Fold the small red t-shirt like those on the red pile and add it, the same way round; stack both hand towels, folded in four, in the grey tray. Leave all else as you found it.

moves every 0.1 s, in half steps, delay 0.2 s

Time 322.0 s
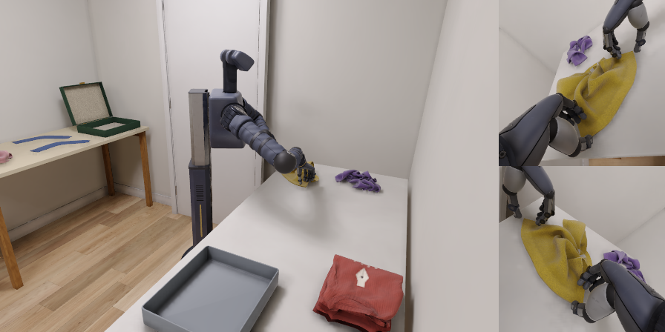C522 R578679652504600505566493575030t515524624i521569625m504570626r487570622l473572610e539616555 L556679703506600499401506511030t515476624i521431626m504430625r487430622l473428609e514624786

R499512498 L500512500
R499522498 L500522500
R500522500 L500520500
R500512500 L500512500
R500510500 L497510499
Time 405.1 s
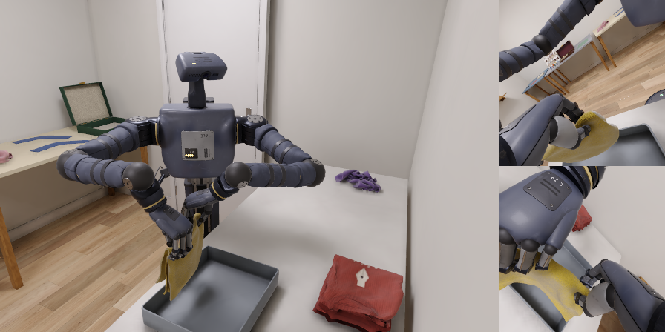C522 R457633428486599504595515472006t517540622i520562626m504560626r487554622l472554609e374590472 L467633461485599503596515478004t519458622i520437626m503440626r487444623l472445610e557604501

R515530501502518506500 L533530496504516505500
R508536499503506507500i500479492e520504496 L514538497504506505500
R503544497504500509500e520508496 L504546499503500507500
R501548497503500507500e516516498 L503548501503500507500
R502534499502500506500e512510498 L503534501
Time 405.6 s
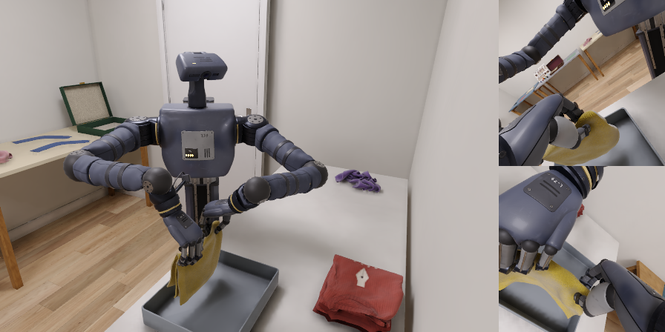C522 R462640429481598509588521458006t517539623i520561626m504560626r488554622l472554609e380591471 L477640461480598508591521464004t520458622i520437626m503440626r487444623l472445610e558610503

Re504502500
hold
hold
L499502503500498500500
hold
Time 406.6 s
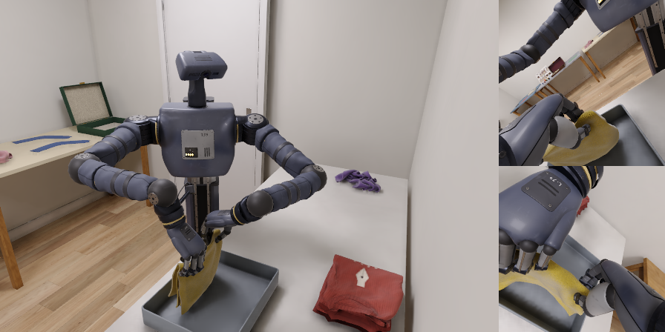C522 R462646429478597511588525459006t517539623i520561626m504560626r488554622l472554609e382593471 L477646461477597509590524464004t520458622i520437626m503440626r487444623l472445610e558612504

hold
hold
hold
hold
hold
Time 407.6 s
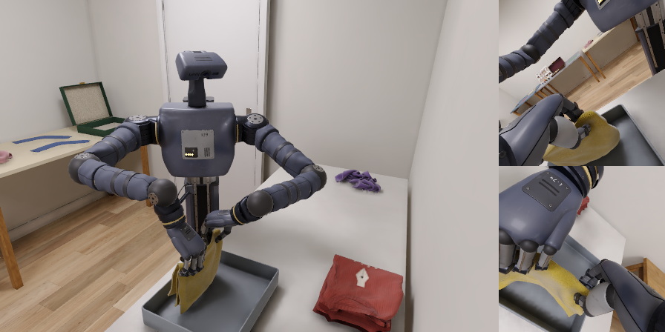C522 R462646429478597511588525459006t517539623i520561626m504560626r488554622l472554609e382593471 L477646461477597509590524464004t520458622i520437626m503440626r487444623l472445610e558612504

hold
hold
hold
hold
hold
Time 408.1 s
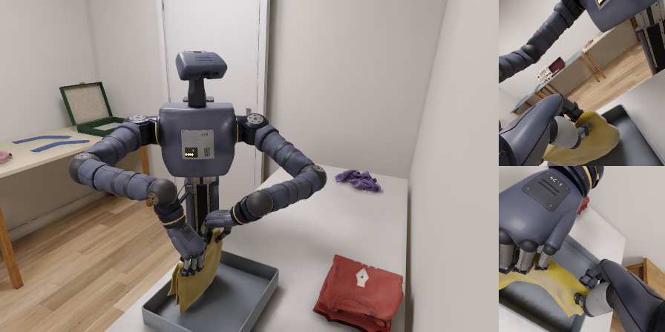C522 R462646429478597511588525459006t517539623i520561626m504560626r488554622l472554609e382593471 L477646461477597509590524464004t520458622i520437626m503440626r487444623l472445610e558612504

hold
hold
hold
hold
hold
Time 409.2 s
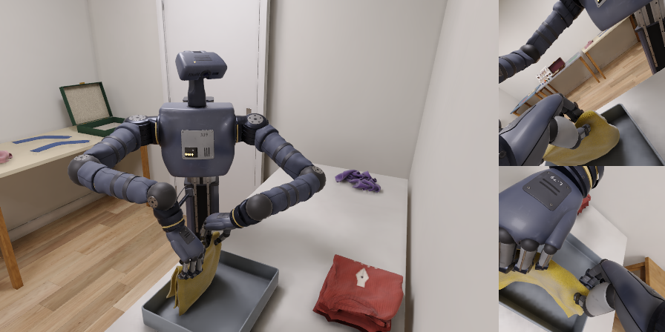C522 R461650429477597511587526459006t517539623i520561626m504560626r488554622l472554609e382595471 L477650461476597509590525465004t520458622i520437626m503440626r487444623l472445610e558614505

R518530491 L516532492501500504500
R517526489 L518526491
R517522489499502503500 L518522491
R520520490 L520520490
R520520490501500502500 L520520490501498502500
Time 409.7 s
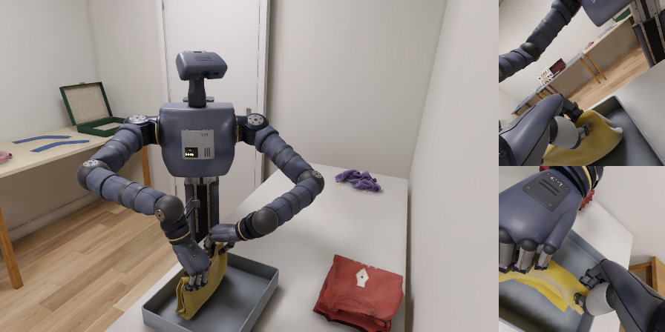C522 R466658427474596512587528459007t517539623i520561626m504560626r488554622l472554609e389599470 L481658459474596511589528464004t520457622i520437626m503440626r487444623l472445610e557618507

R519520488 L520520490
R519522488 L522522489500500500500
R519524488 L522524489
R521524488497500499500 L520526490499500498500
R521524488 L522526489
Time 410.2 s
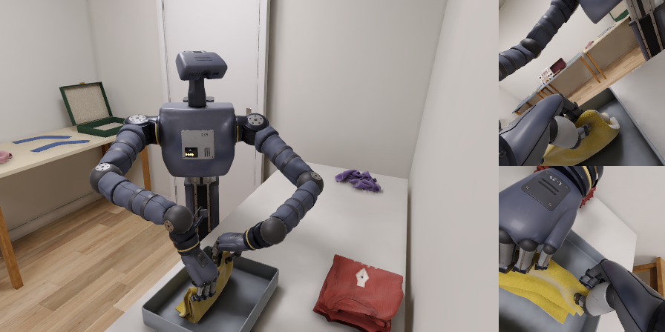C522 R471664424474596513587529459007t517539623i520561626m504560626r488554622l472554609e397602471 L486664456473596511589529465004t520457622i520437626m503440626r487444623l472445610e556620507

R522526489 L524526489499500498500
R522528489499502498500 L524528489
R521528488499500496500 L522528489499498496500
R521528488496500495500 L522528489498500494500
R521530488496500495500 L522530489498500494500e500498494
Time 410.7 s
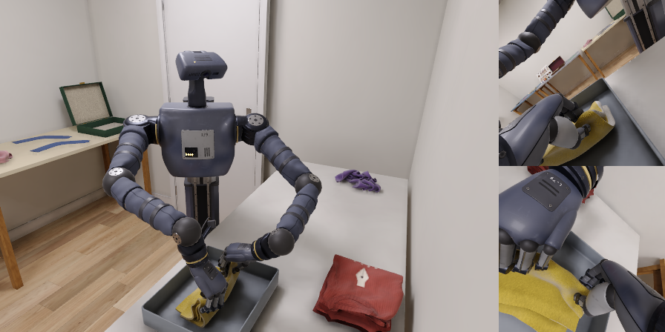C522 R477671421475596512587528459007t517539623i520561626m504560626r488554622l472554609e406606472 L492671453474596510589528465004t520457622i520437626m503440626r487444623l472445610e555621507

R519528488e531510507 L520528490499500496500
R512518493499502498500 L515516494
Rm501490495 L506506498499500498500
hold
hold
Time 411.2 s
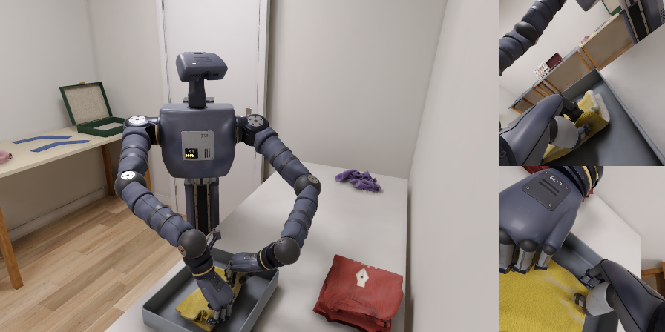C522 R481676419478597511587525458006t517539623i520561626m504560626r488554622l472554609e412608474 L497677451477597509590525464004t520458622i520437626m503440626r487444623l472445610e554621506

hold
hold
R501504497497500499500 L501504502499500498500
R501508497497500497500 L500506500499500496500
R501510497498500494500 L502510499499500496500
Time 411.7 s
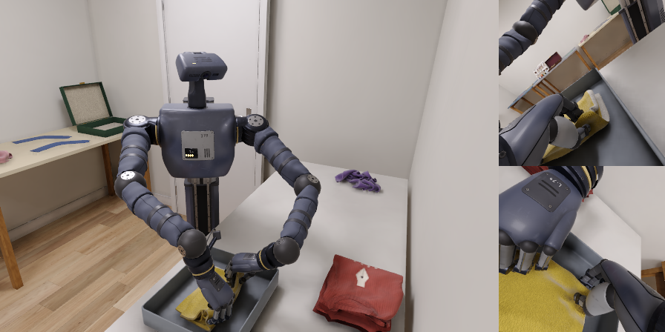C522 R481677419478597510588524458006t517539623i520561626m505559626r488554622l472554609e412608474 L497677451478597509590524464004t520458622i520437626m503440626r487444623l472445610e554621506

R499510498498500494500i500480492 L502510499499500496500t499477489i500520493
R501506497498500494500t501518493i500486495m500494497r500500498l500504500 L502506499499500496500t498486494i500514495m501506497r500499499l500496500
Rt499500499i501498498m500503499r500507499l498510501 L502502499498500494500t496503500i500503498m501498499r500493499l500494500
R502500499497500497500t498488501i500506499m500508499r500512500l500513500 L504502499498500494500t495515502i500496499m501492499r501493499l500488500
R502502499496500495500t498485502i500507499m500507499r501509499 L504500499499498496500t495517502i500495499m500492499r501491499l500489500
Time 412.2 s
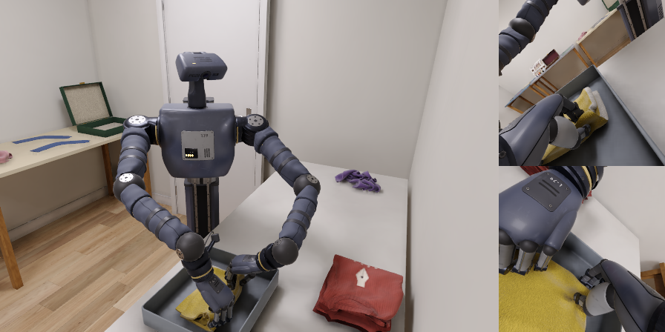C522 R482678418482598509589520458008t517539623i521562626m504561626r487557622l472559610e411610474 L497678450482598507591519464007t520459622i521436626m504439626r487441622l472441610e554621505

R502502499498500494500t498486502i500507500m500506500r500509500l501507499 L502500499499498496500t496515501i500495500m500493500r500492500
R503500501499500496500t499490501i500503500m500502500r500505500 L500500500498500494500t498507500m500497500r500495500l500496500
R502498499499500496500t499484499i500508500m500509500r500511500l500511500 L502498499498502494500t500509500i500491500m500492500r500490500l500489500
R504498499498500494500t500485499i500508500r500509500 L504498499498500494500i500491500m500492500r500491500
R504498499497500493500t500487499 L504498499498500494500
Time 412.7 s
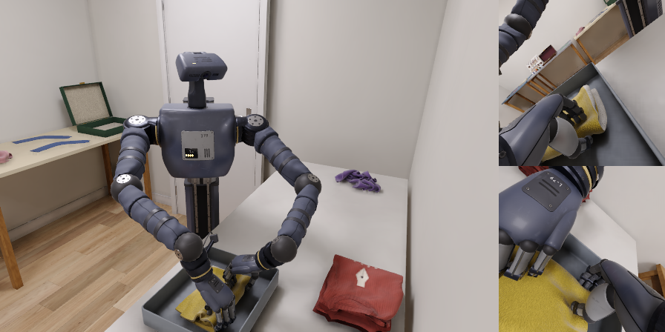C522 R483678418486599506589515458036t515520625i521571625m504571625r488571622l472572609e408611474 L498679450486599506592515464034t514479624i521430625m504429625r488429622l472428610e555620506

R504498499498500494500 L503498497498500494500
R504498499498500494500t500497500 L503496497496500495500
R504498499497500493500t500501500 L504496499496500495500
R506492498497500493500t500503500 L506492498497500493500
R507486495495500491500t500504500 L507488495496500491500
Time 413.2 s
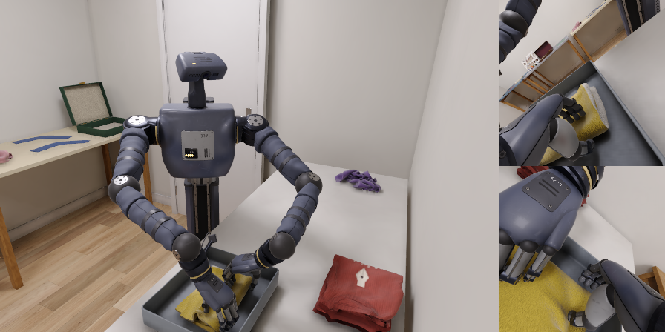C522 R484678417492600504590509457054t515508624i521577625m504577625r488578622l472579609e406612474 L499678449491600503593509463046t515484624i521423625m504422625r487422622l472420610e556619506

R509484495494500490500t500505501 L509484495496500489500
R507484495496500489500t500505501l500501500 L509482496496500489500
R506474498 L506472498
R502462499t500503500 L502464499
R504456499 L502458499
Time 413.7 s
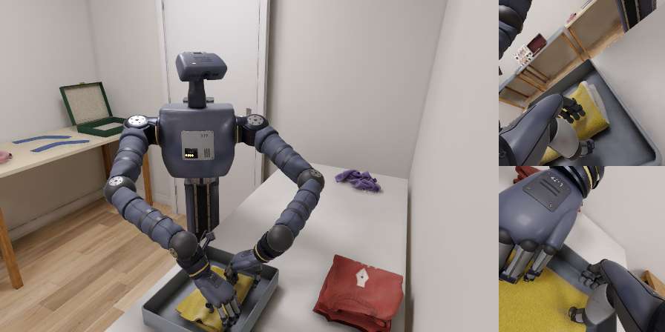C522 R486674416500600500590500457048t515515625i521577625m504577625r488578622l472580609e403612474 L502673448500600500593500463046t515484624i521423625m504422625r487422622l472420610e557615505

R502460499t500501500 L502460499
R503476501 L502474499
R500490500e497488497 L500490500
hold
hold
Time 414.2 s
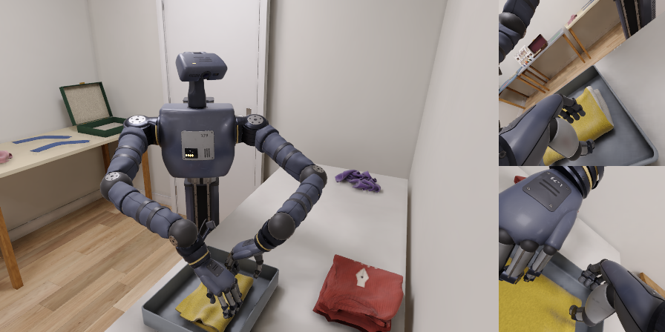C522 R487666416500600500590500457046t515516625i521577625m504577625r488578622l472580609e402608472 L502666448500600500593500463046t515484624i521423625m504422625r487422622l472420610e559613505

R495476504 L505474507500494500500
R490450506 L510450513500488500500e530474516
R485442506 L514444518500486500500
R486452508 L512454521500486500500
R485464506 L512464521500480500500
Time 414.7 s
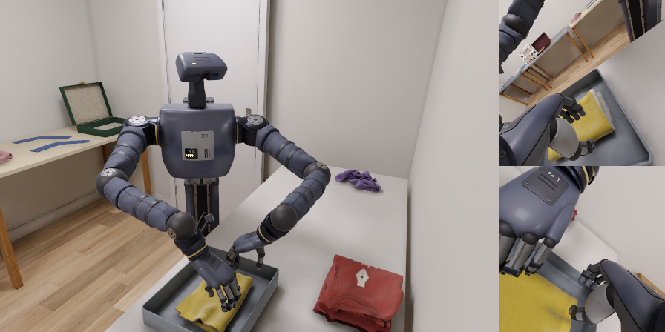C522 R485658417500600500590500457046t515516625i521577625m504577625r488578622l472580609e398604471 L504658450500600500595500470046t515484624i521423625m504422625r487422622l472420610e564609508

R485472506 L511470522502474499500
R483474507500498500500 L511474522502472499500
R483472507 L511476524500472500500
R481476505500498500500 L514478525500470500500
R482478505500498500500 L514478525500470500500
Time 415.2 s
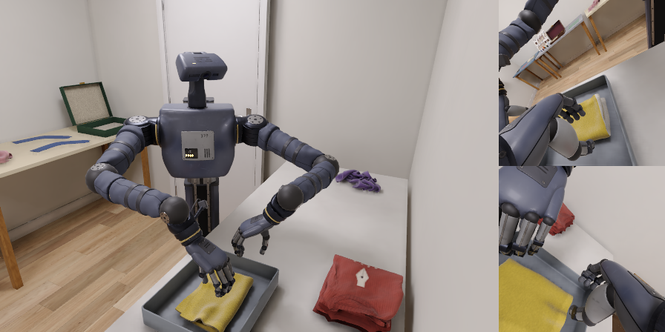C522 R481649418500600500591500458046t515516625i521577625m504577625r488578622l472580609e392600470 L507649456500600500600500492046t515484624i521423625m504422625r487422622l472420610e573605517

R480480504500498500500 L512478525500472500500
R480482504500498500500 L513482527500472500500
R477484502500498500500 L513484527501472502500
R477486502500498500500 L515486528501472502500
R477488502e477490502 L515488528500472500500
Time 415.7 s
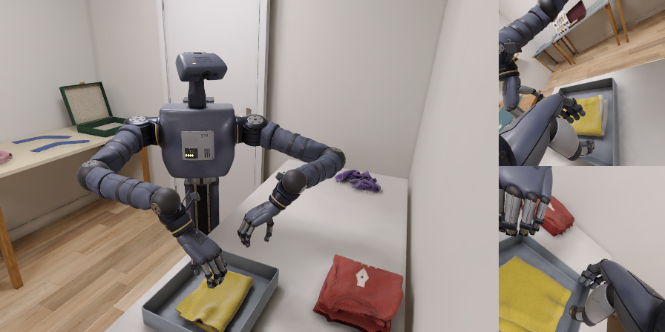C522 R475644419500600500591500460046t515516625i521577625m504577625r488578622l472580609e386598471 L510644463500600500598500519046t515484624i521423625m504422625r487422622l472420610e580602528

R477490502500498500500e479490502 L515490528500472500500
R475494501500496500500e481492501 L516494530500472500500
R475498501e480502504 L515496528500474500500
R486498501e488502502 L509498518500484500500
R494500500
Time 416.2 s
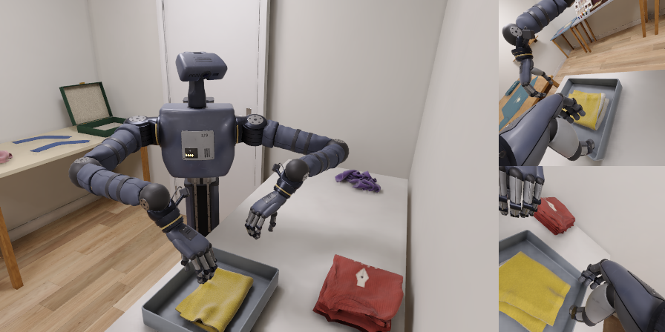C522 R469642420500600500592500462046t515516625i521577625m504577625r488578622l472580609e380597471 L515642471500600500590500544046t515484624i521423625m504422625r487422622l472420610e586598541

L500500500
hold
R502502499t500504500i500496500m500496500r500496500l500496500
R511510496500496500500t500512500i500488500m500488500r500488500l500488500
R522520489500492500500t500512500i500488500m500488500r500488500l500488500
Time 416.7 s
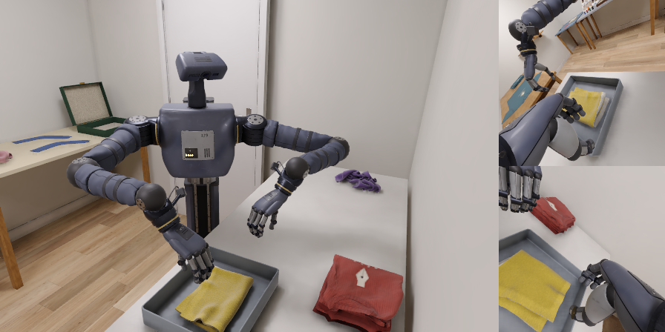C522 R468642420500600500592500462045t515517625i521577625m504576625r488577622l472579609e380597471 L515642472500600500589500546046t515484624i521423625m504422625r487422622l472420610e587597542

R525526486500490500500t500505499i500498500m500499500r500494500l501494500
R525526486500490500500t501514496i500493498m500497499r500497500l501497500
R524526489500492500500t500502500i500497500m500499500
R520528490500492500500t501511497i500491498m500494499
R516528492500490500500t502518494i500489497m500493498
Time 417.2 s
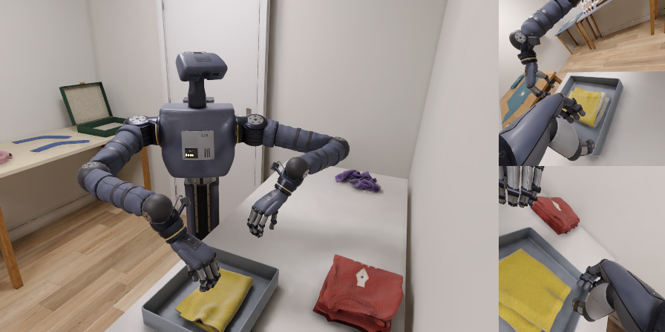C522 R475648416500600500595500469016t516534623i521564625m504566625r488565622l473567609e389601471 L515642472500600500589500546046t515484624i521423625m504422625r487422622l472420610e587597542

R514528492500490500500t500500501i500499500m500499500
R512528493500490500500t499489503i500506502
R509530495500492500500t498490504i500503502m500499501r500495500l500496500
R505530496t499499502i500498501m500497501l500495500
R503532497m500496500r500495500l500495500
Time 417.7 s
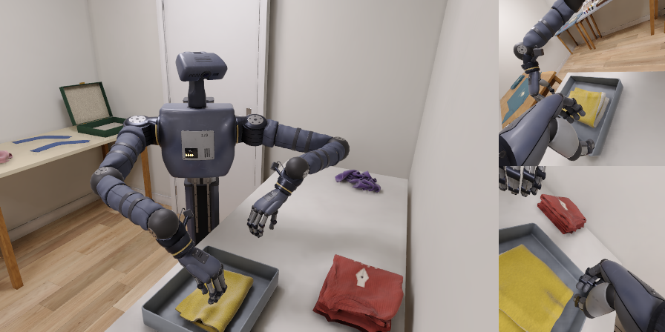C522 R478656414500600501598500478015t515533624i521562625m504563625r488564622l473566609e397605471 L515642472500600500589500546046t515484624i521423625m504422625r487422622l472420610e587597542

R501532497t500504500i500496500m500496500r500495500l500495500
R502532499t500504499m500499500
R504532499t501512496i500494498m500497499r500498500
R504532499t500502499i500499499m499500500
R501530497t501507498i500496499m500498500
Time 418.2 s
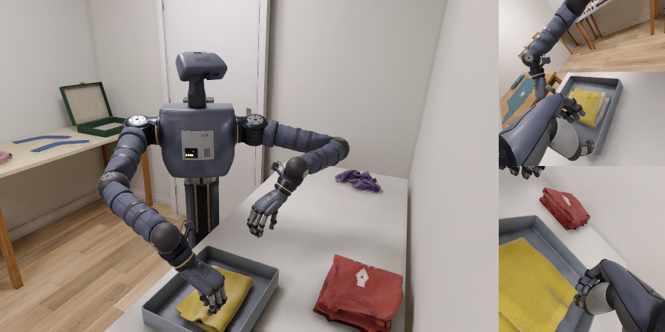C522 R479665414500600501598500478002t515540623i521556625m504558625r488557622l473559609e400609472 L515642472500600500589500546046t515484624i521423625m504422625r487422622l472420610e587597542

R498530501t501510496i499494498m500497499
R498528501t502513495i499493497
R496524501t500493502i500502501m500500501
R494522502t500492503e494504502
R491520505m500501501
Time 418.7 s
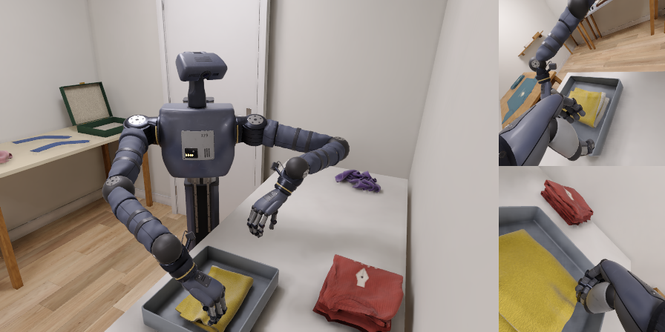C522 R479673414500600501598500478000t515545622i520555624m504555624r488557622l473559609e403613474 L515642472500600500589500546046t515484624i521423625m504422625r487422622l472420610e587597542

R490516506
R486514508
R482510509
R481508512
R482506514
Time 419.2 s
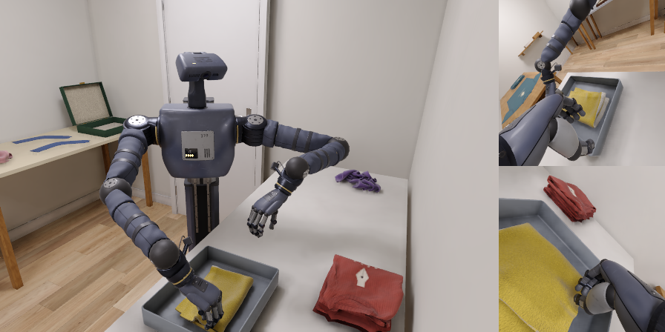C522 R476677415500600500598500478003t515538624i521556625m504556625r488557622l473559609e398615474 L515642472500600500589500546046t515484624i521423625m504422625r487422622l472420610e587597542

R479506512
R477504513
R476502516t500499500
R472500517
R470500518
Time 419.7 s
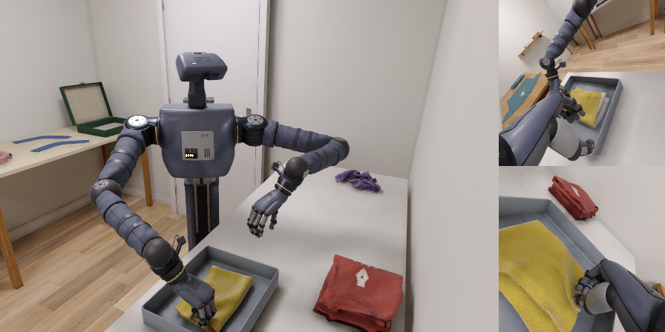C522 R470678419500600500598500478003t515538624i521556626m504556625r488557622l473559609e390616475 L515642472500600500589500546046t515484624i521423625m504422625r487422622l472420610e587597542

R469500520t500498500
R469500520
R471494520
R475484518500500500500t501493501i500504500m500505500r500505500l500505500
R484474515500502500500t501489501i500509499m500508500r500508500l500507500
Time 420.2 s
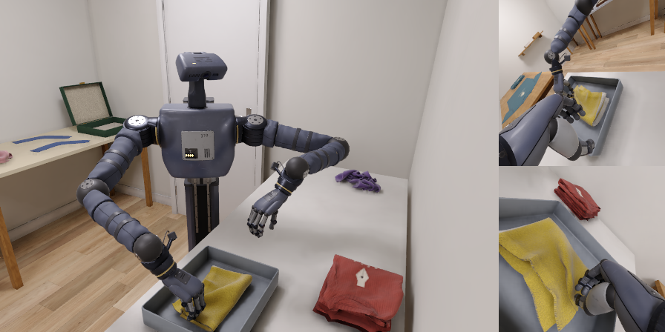C522 R462677424500600500598500478004t515537624i521557626m504556625r488557622l473559609e379616477 L515642472500600500589500546046t515484624i521423625m504422625r487422622l472420610e587597542

R495464508500504500500t500492500i500509499l500507500
R502456506500506500500t500497500i500505500e485472495
R501452504500508500500t500498500i500503501m500503500r500503500l500504500
R503450501500508500500t500493500i500507501m500508500r500508500l500509500
R502448499500508500500m500508500r500508500l500508500
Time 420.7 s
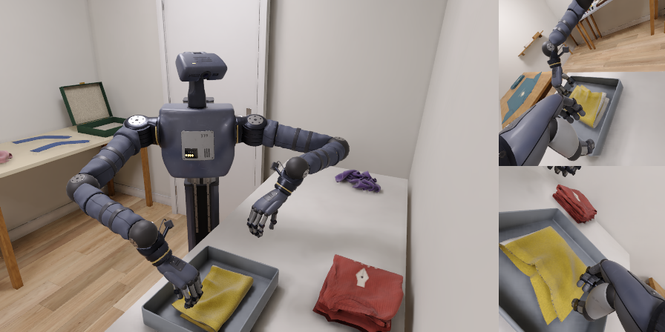C522 R461668427500600500596500474022t515528625i521566625m504565625r488565622l473567609e373611476 L515642472500600500589500546046t515484624i521423625m504422625r487422622l472420610e587597542

R505446496500508500500
R507446495500508500500
R511442496500508500500
R513440495500508500500e510464487
R517436493500508500500
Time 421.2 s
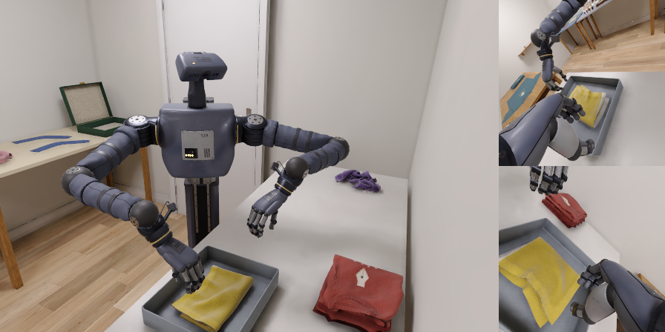C522 R462653426500600500594500466036t515522624i521572626m504572625r487573622l473575609e372604475 L515642472500600500589500546046t515484624i521423625m504422625r487422622l472420610e587597542

R516440492500506500500
R509462495500504500500
hold
hold
hold
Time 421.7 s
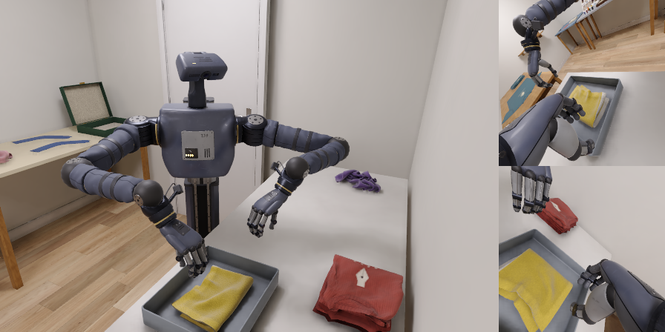C522 R465642424500600500592500462036t515521624i521572626m504572625r487573622l473575609e374598473 L515642472500600500589500546046t515484624i521423625m504422625r487422622l472420610e587597542

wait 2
Rt515506500i501509500m500505501r500501500
Rt540526492i502535496m500522503r499512501l499504500
Rt550547477i504558482m500556495r498532500l494518497
Rt535560461i504554475m500569479r496558485l491531490
Rt505558456i503534477m500553475r496555477l490537480
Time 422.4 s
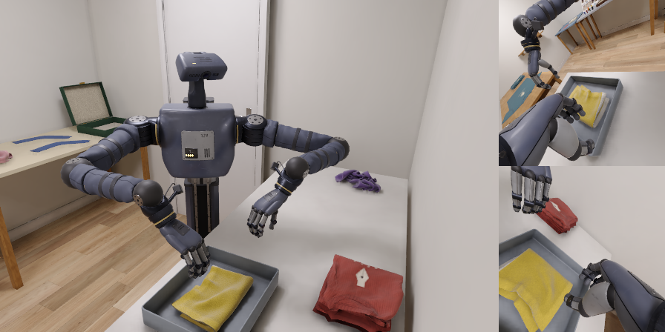C522 R465642424500600500592500462044t555544618i523607622m504599629r486587624l471581609e374598473 L515642472500600500589500546046t515484624i521423625m504422625r487422622l472420610e587597542

Rt489539470i502515487r497536478l494528481
Rt489518486i501505496m501504496r499510492l498510492
Rt493502500i497490510m500493506r500498502l500503498
Rt496487510i491460526m499456521r501477514l500492507
Rt489472514i491429527m500411504r504428512l505459514
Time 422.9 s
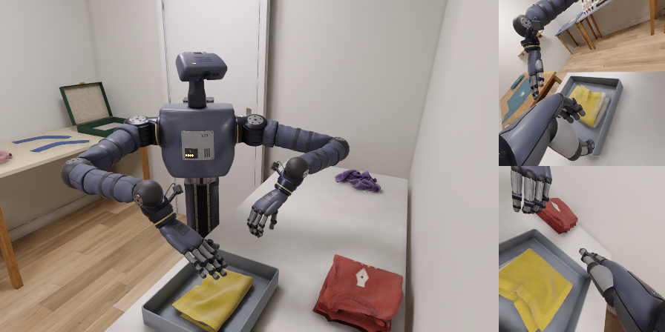C522 R465642424500600500592500462027t559602575i526640602m504648607r483640603l462618591e374598473 L515642472500600500589500546046t515484624i521423625m504422625r487422622l472420610e587597542

Rt479460509i495423513m502407466r507407477l513427494
Rt468456496i499448501m503442453r506430451l514433465
Rt476468495i501471495r504472457l504464457
Rt486484495i500491498
Rm500499494r500499493l504501492
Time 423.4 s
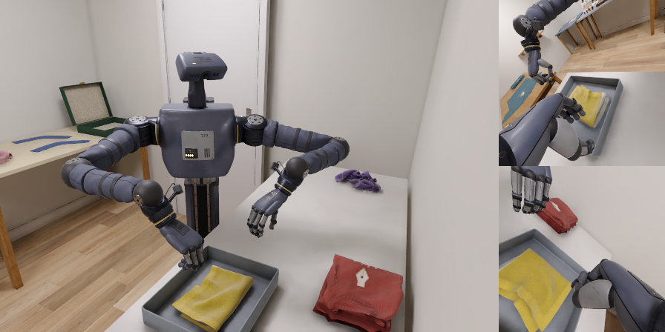C522 R465642424500600500592500462000t528551583i517552626m506544581r490540574l474538569e374598473 L515642472500600500589500546046t515484624i521423625m504422625r487422622l472420610e587597542

R497504503t499498499i500498500m500500495r500500495l502501498
R481522516503502501500t498498499
R462542530503506501500l500500499
R455552533501506502500t498499499
R457554532501506502500
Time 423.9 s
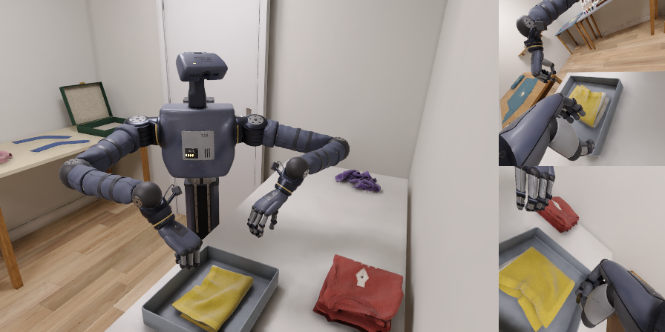C522 R461646427499600501592501460000t522545581i517548624m506543574r490540566l478539560e370600475 L515642472500600500589500546046t515484624i521423625m504422625r487422622l472420610e587597542

R461552528501506502500i500499500
R470548522501506502500e468510517
R477546518501506504500i500501500e479510512
R482544514i500501500
R487546510503502501500
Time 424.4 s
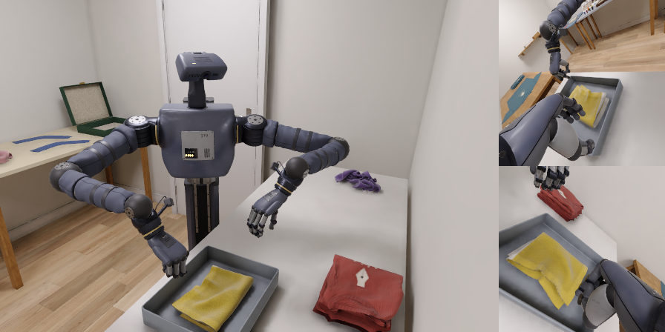C522 R452660434497600501589503455000t521544580i517547624m506543574r490540566l478539560e360605479 L515642472500600500589500546046t515484624i521423625m504422625r487422622l472420610e587597542

R491544505i500502501
R495542504500502500500i500502501
R497540503
R497536503
R497532503
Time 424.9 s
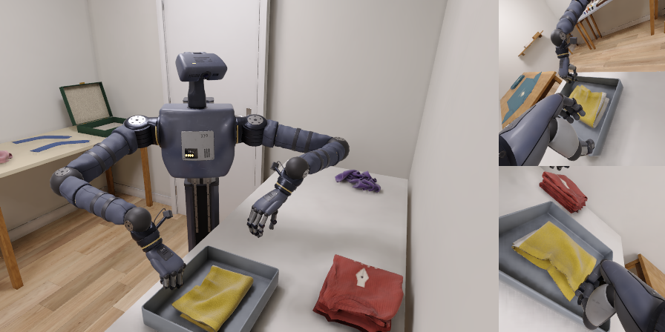C522 R449672436497600502588504453000t521544580i518548624m506543574r490540566l478539560e359610482 L515642472500600500589500546046t515484624i521423625m504422625r487422622l472420610e587597542

R499528503
R500524500
R500520500
R500520500
R500518500
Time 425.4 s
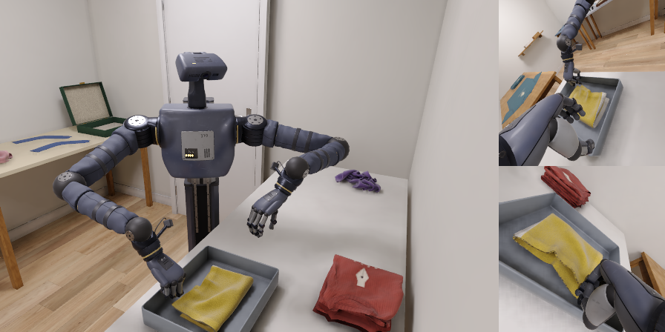C522 R449679436497600502588504454000t521544580i518548625m506543574r490540566l478539560e360614483 L515642472500600500589500546046t515484624i521423625m504422625r487422622l472420610e587597542

R498516501
R496514501
hold
hold
Rt501499501
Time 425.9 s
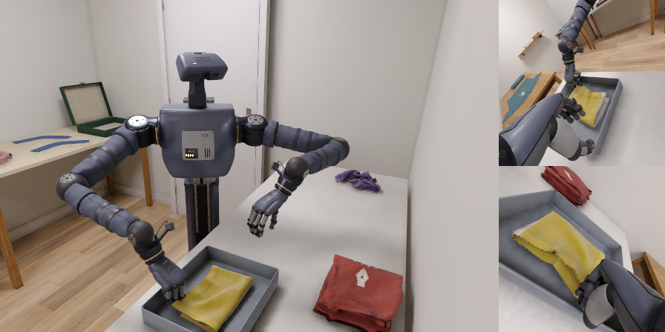C522 R450680436496600502588504454000t521545580i518548625m506543574r490540566l478539560e361615482 L515642472500600500589500546046t515484624i521423625m504422625r487422622l472420610e587597542

hold
R494510496t501498501
R497510493
R498508490t500498501
R499506487
R499504486t499499501
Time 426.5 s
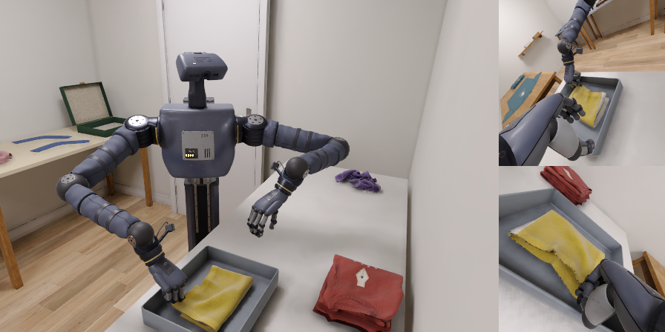C522 R450681435496600502588504454000t522544580i518548625m506543574r490540566l478539560e362615482 L515642472500600500589500546046t515484624i521423625m504422625r487422622l472420610e587597542

R501502487e507494495
R504500488
R506498487
R506500487t500501499
R504498488
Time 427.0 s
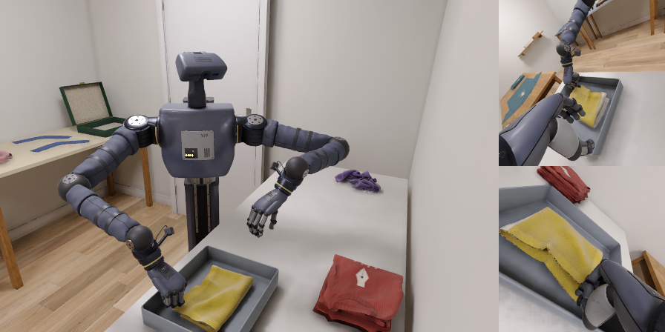C522 R451682431497600502588504453000t521543581i518548625m506543574r490540566l478539560e365614481 L515642472500600500589500546046t515484624i521423625m504422625r487422622l472420610e587597542

R504498488
R505498490
R504500494
hold
hold
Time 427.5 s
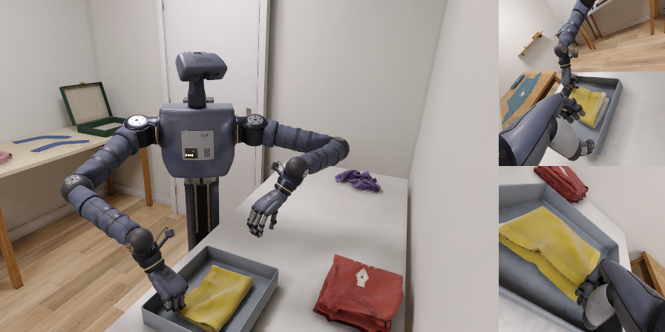C522 R452682428497600502588504454000t521544580i518548625m506543574r490540566l478539560e367614480 L515642472500600500589500546046t515484624i521423625m504422625r487422622l472420610e587597542

hold
hold
hold
R498500501
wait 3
R498488501
R496474501
R497460503
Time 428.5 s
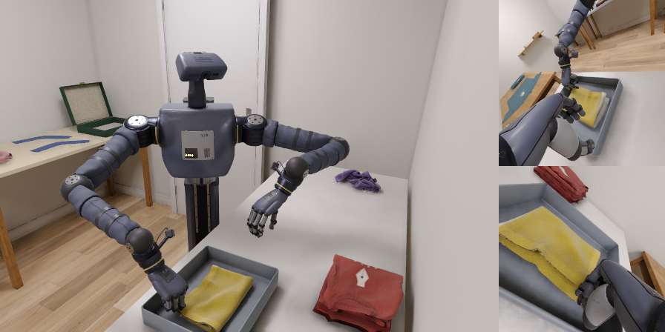C522 R452682428497600502588504454000t521544580i518548625m506543574r490540566l478539560e366614480 L515642472500600500589500546046t515484624i521423625m504422625r487422622l472420610e587597542

R500454504
R505442502499500498500
R513432501499500496500
R522422500499498496500e500464489
R527424502499500496500
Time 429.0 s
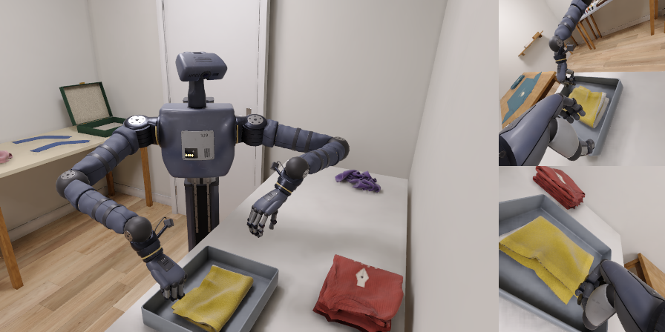C522 R453667429498600501588502453000t521544580i518548625m506543574r490540566l478539560e364609479 L515642472500600500589500546046t515484624i521423625m504422625r487422622l472420610e587597542

R530430499
R529440497
R528446494
R529454493
R533458491
